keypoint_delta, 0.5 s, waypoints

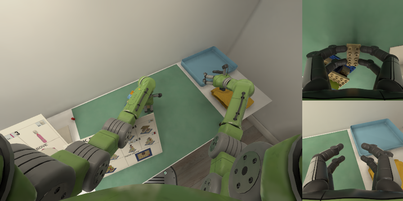R 358 647 546, -21 57 79, 97 0 26, 42, tips 19 -29 147, 18 29 146, -18 29 147, -18 -29 147. L -23 834 433, 0 100 0, 14 -1 -99, 26, tips 18 23 130, 18 -19 129, -18 -20 129, -18 21 130. Base. Head 0 60. Camera 869, 0 87 50, 100 0 0

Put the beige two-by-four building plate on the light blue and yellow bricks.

R500501500500500501500499501t500499500i500500500m500499499r500500500 L488477508501500515499500485t500493496i500512493m500514493r500486492 B500500500 E502500
